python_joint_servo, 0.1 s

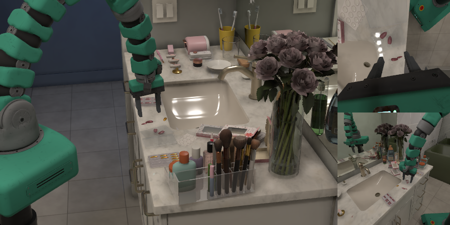R joints 6 13 9 28 -27 10 -50, 528 -101 68, 7 -1 -100, -83 55 -6, 56. Torso joints 384. Camera -801 -1217 934, 71 55 -45, 60 -80 -3
arm.servo_j([0.110, 0.223, 0.149, 0.481, -0.478, 0.168, -0.870])
arm.gripper.move(0.056)
torso.move(0.384)

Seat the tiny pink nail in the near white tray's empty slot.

arm.servo_j([0.061, 0.236, 0.170, 0.469, -0.493, 0.187, -0.926])
